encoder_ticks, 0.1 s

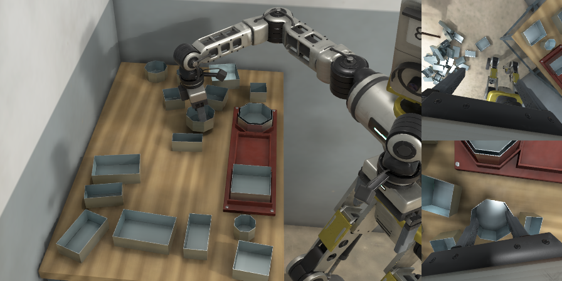R joints 81 87 -86 94 -88 95 17, 338 -498 55, -16 4 -99, 18 98 1, 58. L joints -10 137 47 121 -36 88 -127, 283 191 303, 0 0 -100, 0 -100 0, 110. Torso joints 383. Base. Camera 824 610 1065, -31 -66 -68, -91 42 1
2972,3041,1073,3115,1052,3125,2242,58,1937,3602,2577,3420,1637,3044,608,110,383,0,0,2048

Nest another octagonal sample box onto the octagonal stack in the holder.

3000,3068,1110,3156,1064,3188,2259,70,1937,3602,2577,3420,1637,3044,609,110,383,0,0,2048
